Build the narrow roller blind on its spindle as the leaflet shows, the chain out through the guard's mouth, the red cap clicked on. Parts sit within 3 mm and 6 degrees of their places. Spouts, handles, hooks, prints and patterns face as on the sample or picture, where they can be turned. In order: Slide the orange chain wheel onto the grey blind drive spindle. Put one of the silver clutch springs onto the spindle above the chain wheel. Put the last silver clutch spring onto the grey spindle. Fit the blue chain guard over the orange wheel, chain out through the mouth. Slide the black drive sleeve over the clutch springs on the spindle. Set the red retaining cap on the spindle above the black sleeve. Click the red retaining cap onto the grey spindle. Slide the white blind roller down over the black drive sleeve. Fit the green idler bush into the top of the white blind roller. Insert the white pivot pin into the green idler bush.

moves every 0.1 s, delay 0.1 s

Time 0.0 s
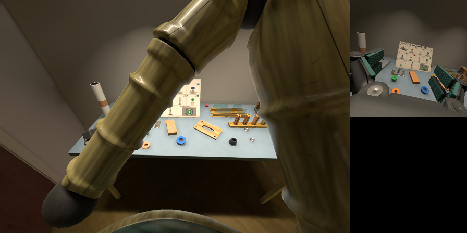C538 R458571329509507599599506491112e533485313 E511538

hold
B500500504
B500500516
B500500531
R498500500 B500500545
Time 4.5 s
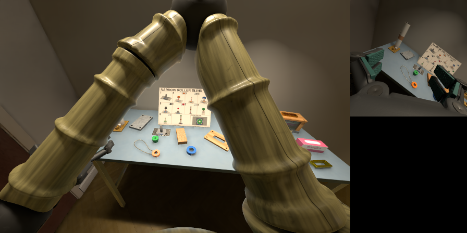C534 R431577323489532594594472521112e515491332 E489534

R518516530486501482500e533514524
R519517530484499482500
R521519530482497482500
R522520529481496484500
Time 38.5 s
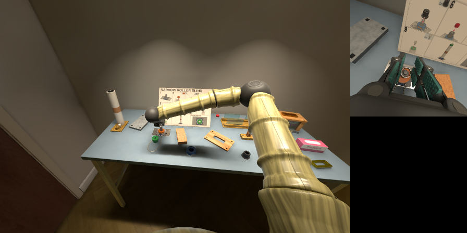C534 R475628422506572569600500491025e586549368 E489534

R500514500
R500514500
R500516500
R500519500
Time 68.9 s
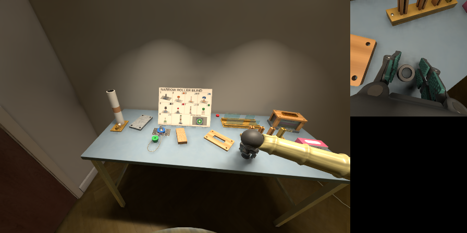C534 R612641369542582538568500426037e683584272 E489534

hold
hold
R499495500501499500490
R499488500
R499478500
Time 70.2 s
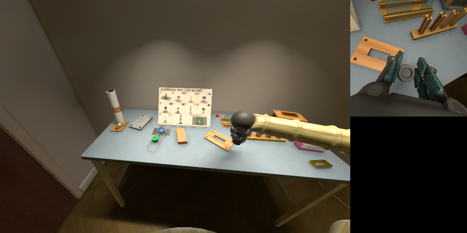C534 R595619376538582543575499434037e675565293 E489534

R452487518500492501500
R452487519501492501500
R452489519501493501500
R452491519500493500500
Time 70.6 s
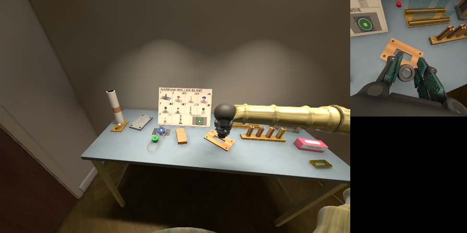C534 R573613384533582547582499443037e663550312 E489534

R451492519500492500500e465479536
R452494519500492501500
R452495520501492501500
R452497520501492501500
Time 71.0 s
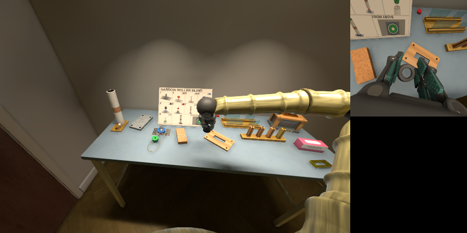C534 R550609393527582550589499454037e647540328 E489534

R451499519500492500500
R451500519500492500500e462493529
R451502520501493501500
R452504520501493501500
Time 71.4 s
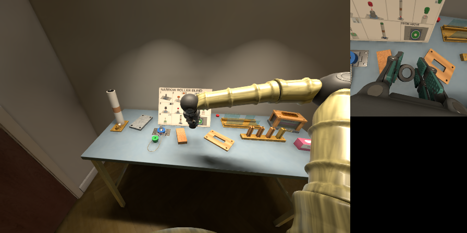C534 R528609402521582553593499464037e630534342 E489534

R452506519501492500500
R452506519501492500500
R453507520500492501500
R453508520500492501500
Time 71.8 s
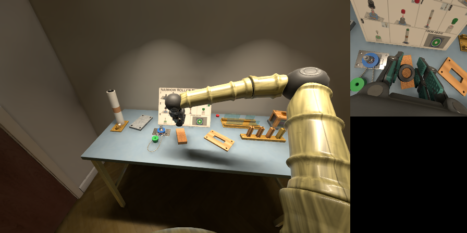C534 R507612410515582555597499474037e612533353 E489534

R453509519501493501500e463508518
R454508519501493501500e463510517
R458508518501493500500e466510515
R468510514501494500500e474508511
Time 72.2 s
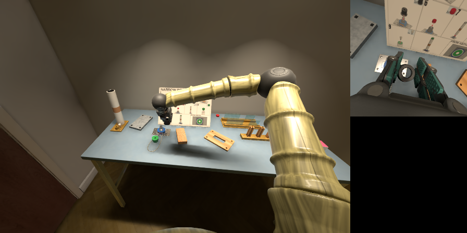C534 R485615418509582556599500485037e594535361 E489534

R480514509501496501500
R490513506
R497510503
R500506501500500500500
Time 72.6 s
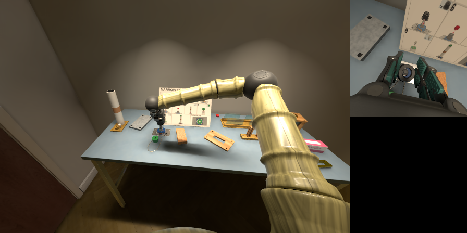C534 R475621423505582557600500491037e585539365 E489534

hold
hold
R500500500
hold
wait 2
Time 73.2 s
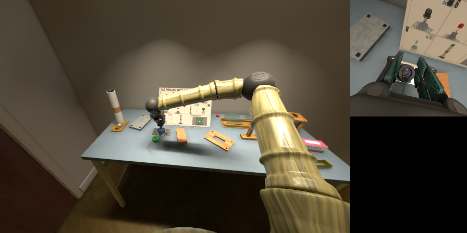C534 R475623423505582557600500491037e585540365 E489534

R501503500
R502507500
R502511500
R501512500
R500510500
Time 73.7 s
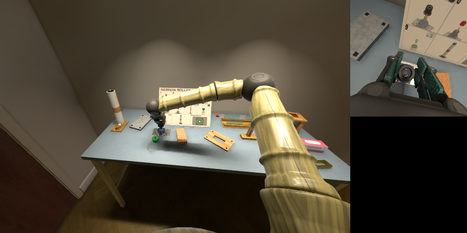C534 R475625423505582557600500491037e585541366 E489534

R499507499
R499504499
R500502500
R500501500
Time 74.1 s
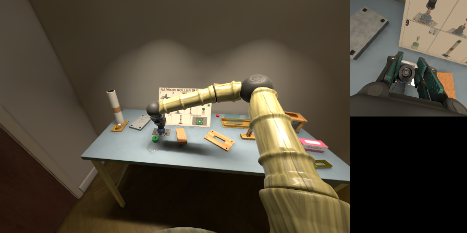C534 R475629423505582557600500491037e584542366 E489534

hold
hold
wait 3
R498501499
R498502499
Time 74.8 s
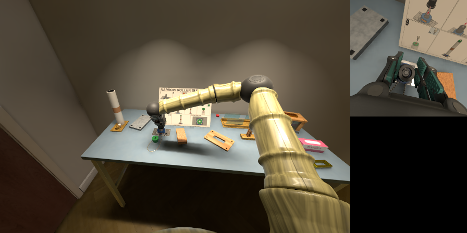C534 R475629423505582557600500491037e584543366 E489534

R499503499
R500504500
R500504500
R500504500
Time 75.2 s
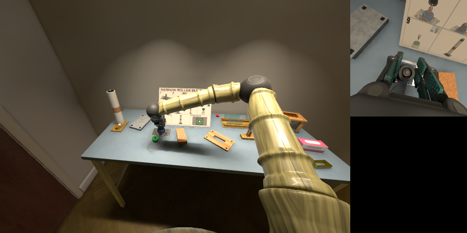C534 R475631423505582557600500491037e584543367 E489534

R499505500
R500500500
R499499500
R499499500
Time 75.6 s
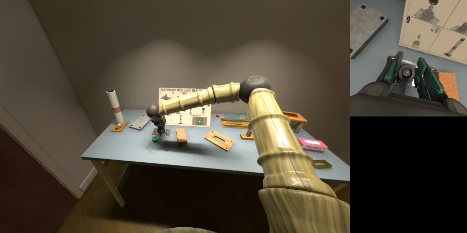C534 R475631423505582557600500491037e583543367 E489534

hold
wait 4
R500499500
R500500501
R501503501
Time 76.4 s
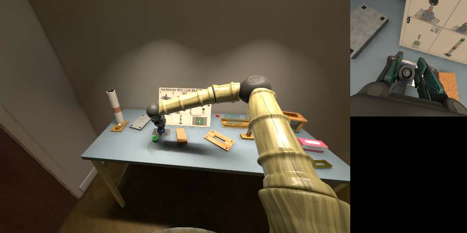C534 R475631423505582557600500491037e584543367 E489534

R500504500
R499505500
R500504500
R500504500
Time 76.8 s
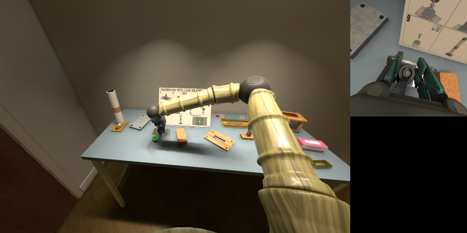C534 R475633423505582557600500491037e583544367 E489534

R500505500
R500505499
R499503499
hold
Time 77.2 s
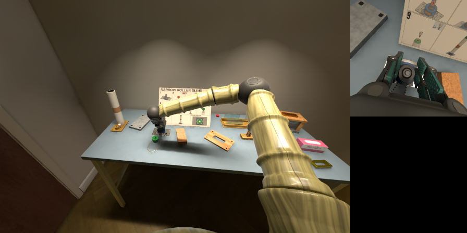C534 R475635423505582557600500491037e583545367 E489534

hold
R500500500500500500513
hold
hold
hold
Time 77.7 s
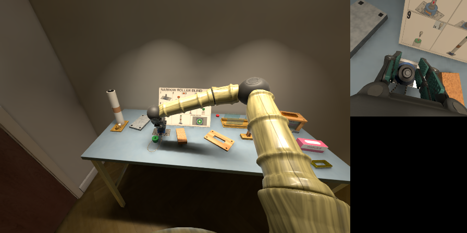C534 R475635423505582557600500491051e583545367 E489534

hold
hold
R499495498
R500488496
R504479493
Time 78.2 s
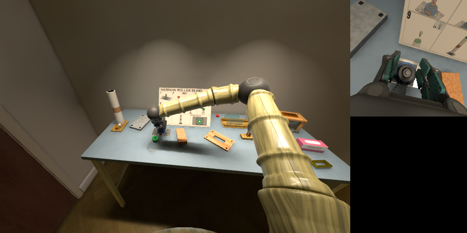C534 R475634423505582557600500491050e583545367 E489534

R510473493
R526476498500502500500
R542484503500504500500
R550491507500504500500
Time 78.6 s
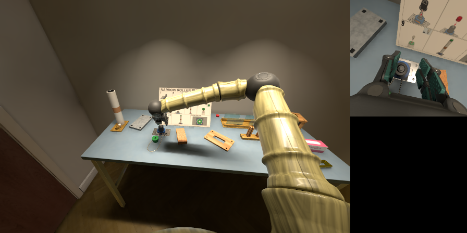C534 R481624421506582557599500490050e590539364 E489534

R552494509500504499500
R552495509501504499500e541504484
R552496509501504499500
R551496509500504500500
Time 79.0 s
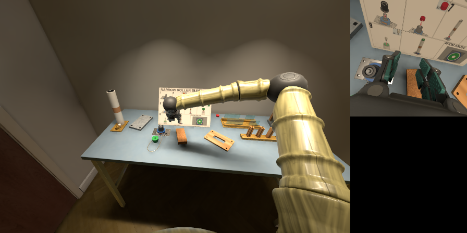C534 R504621425509581558599500484050e609539357 E489534

R551495509500504500500
R551495509501503499500
R552495509501504499493
R552495509500504499500
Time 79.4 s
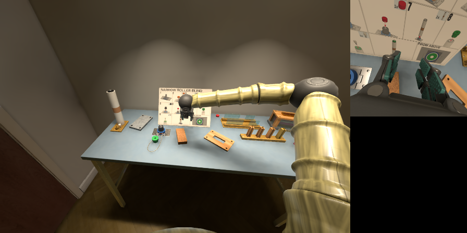C534 R527619429512581558598500479050e626541348 E489534

R552495509500504500500e533510477
R551496508501504500500
R552495508501504499500
R552494509501504499500
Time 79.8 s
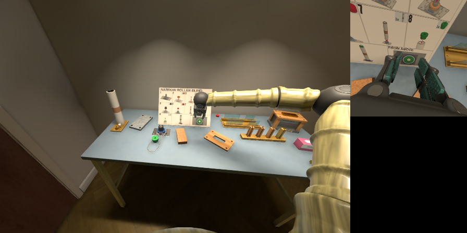C534 R550617433516581557596500473043e640544337 E489534

R551495509501504499500
R551496508501503499500
R550495510501503500500
R547497513501504500500
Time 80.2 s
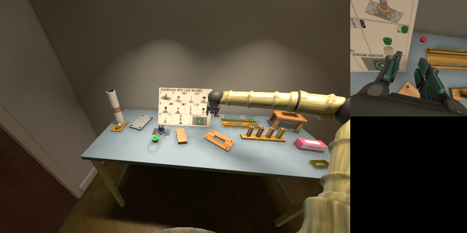C534 R573615437519580557595500468043e652548327 E489534

R541500517501504499500e511510490
R528503521
R514506521
R504505517
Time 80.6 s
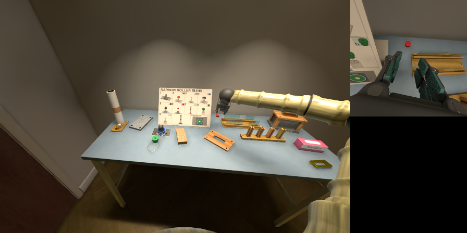C534 R591615445522579557593500464043e656552322 E489534

R500503510
R499501505
R500500502
hold
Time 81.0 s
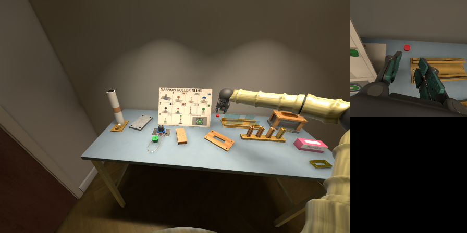C534 R592617450522579557593500464043e654551325 E489534

R499500500
hold
hold
R501499504
R502500510499501501500
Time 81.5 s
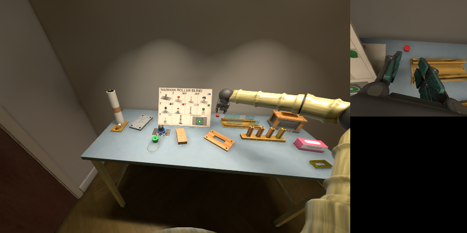C534 R592617451522579557593500464043e654552325 E489534

R505500519497502501500
R508501527496503501500
R509504532496504502500
R509508532497504502500
